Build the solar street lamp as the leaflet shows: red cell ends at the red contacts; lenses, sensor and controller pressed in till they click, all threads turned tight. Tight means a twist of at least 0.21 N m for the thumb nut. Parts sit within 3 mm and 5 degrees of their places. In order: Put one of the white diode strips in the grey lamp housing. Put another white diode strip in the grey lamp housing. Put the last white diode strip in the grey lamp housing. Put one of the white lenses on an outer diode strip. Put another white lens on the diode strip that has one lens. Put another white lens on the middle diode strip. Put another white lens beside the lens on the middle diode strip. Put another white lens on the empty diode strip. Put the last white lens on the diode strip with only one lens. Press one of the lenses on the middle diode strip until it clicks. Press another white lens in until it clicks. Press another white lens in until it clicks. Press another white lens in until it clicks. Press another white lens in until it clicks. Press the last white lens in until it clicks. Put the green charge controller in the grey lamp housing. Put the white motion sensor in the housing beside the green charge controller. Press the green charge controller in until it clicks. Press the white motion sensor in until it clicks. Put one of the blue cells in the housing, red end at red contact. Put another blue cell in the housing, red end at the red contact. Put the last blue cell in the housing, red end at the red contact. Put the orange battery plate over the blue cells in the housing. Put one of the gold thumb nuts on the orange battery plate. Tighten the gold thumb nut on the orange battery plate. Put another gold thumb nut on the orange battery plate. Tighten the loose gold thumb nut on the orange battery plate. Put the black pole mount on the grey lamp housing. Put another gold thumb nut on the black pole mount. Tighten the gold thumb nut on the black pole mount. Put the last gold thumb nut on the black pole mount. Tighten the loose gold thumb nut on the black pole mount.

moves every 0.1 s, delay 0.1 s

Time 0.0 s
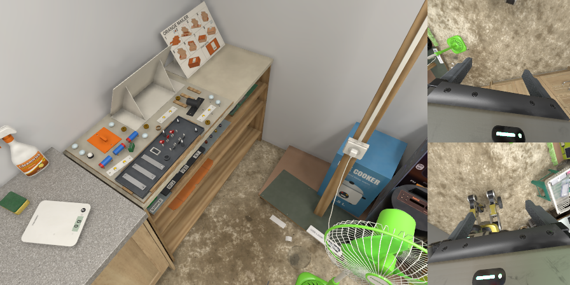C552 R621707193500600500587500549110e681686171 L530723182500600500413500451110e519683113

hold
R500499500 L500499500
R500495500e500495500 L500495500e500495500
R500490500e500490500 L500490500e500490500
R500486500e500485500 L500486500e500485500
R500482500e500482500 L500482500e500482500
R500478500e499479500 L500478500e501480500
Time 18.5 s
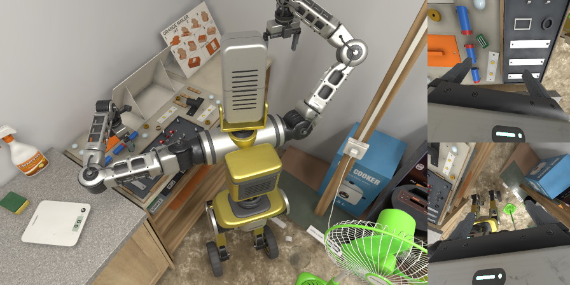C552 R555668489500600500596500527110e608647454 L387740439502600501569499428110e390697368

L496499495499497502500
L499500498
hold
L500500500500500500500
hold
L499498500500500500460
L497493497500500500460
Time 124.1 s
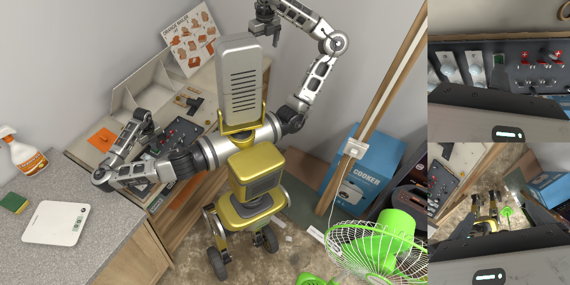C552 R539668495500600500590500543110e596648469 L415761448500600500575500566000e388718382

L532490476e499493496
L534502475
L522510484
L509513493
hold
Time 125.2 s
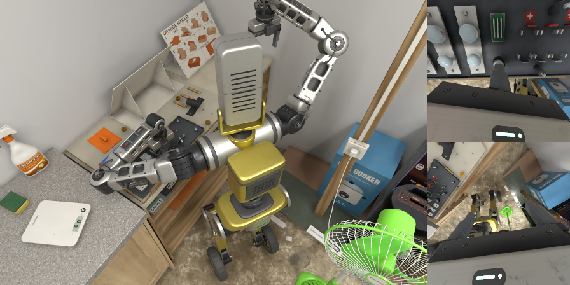C552 R539668495500600500590500543110e597647469 L430760438500600501575500566000e388718379

L500517500
hold
L500517500
hold
hold
L500510500
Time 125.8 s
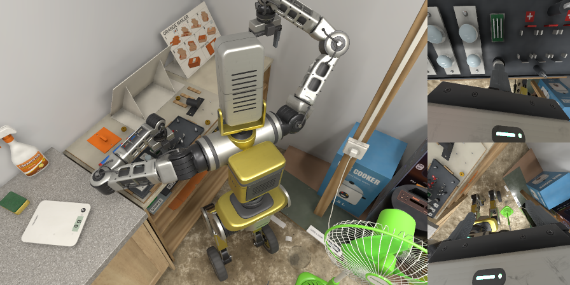C552 R539668494500600500590500543110e597647469 L430761438499600502575500566000e388718379

L500504500
L500498500
L500492500
L500492500
hold
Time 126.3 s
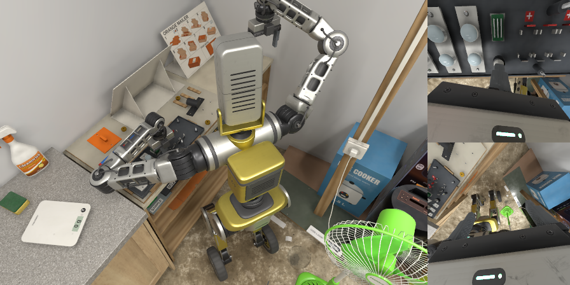C552 R539668495500600500590500543110e596647468 L430758438500600501575500566000e388717380

hold
L494491500500496500537
L485483500500490500500
L466482501500476500500
L447486501500463500500
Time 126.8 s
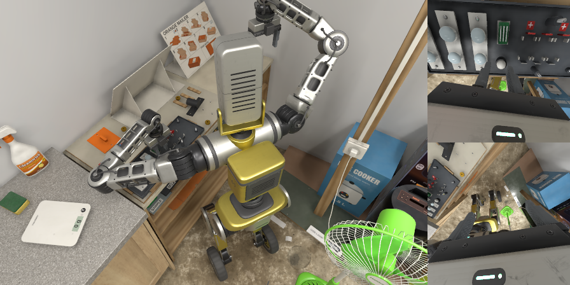C552 R539668495500600500590500543110e597647468 L422753438500600501562500578037e388714376

L437491500500456499500
L436495500500454499500
L436498500500454500500
L435501500500454501500
L434503501500453501500
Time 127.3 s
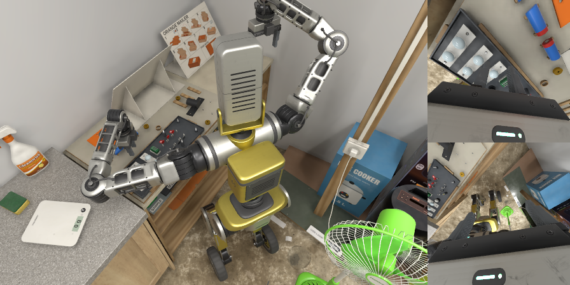C552 R539668495500600500590500543110e597647469 L384750436501600501474499596037e389707365

L435506501500454500500
L439511501500456500500
L444515501499460501500
L462518501499473501500
L481518501500487501500
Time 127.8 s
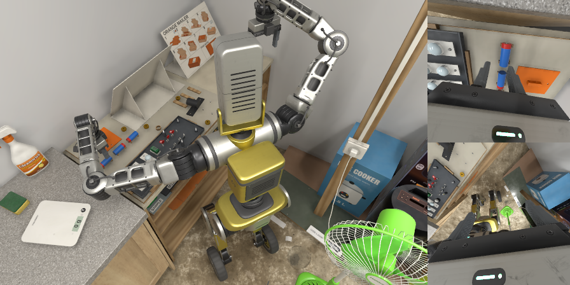C552 R539668495500600500590500543110e597647468 L358756435501600500420501561037e388711370

L494513501500495501500
L499508501
L500505501
hold
hold
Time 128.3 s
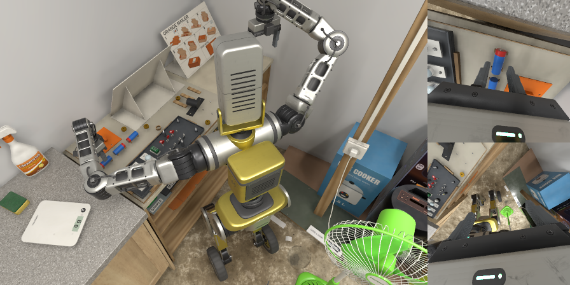C552 R539668495500600500590500543110e597647469 L356760435500600500418500557037e388712371

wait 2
L501511501
L502521502
L501524501
L500521501
L500513500
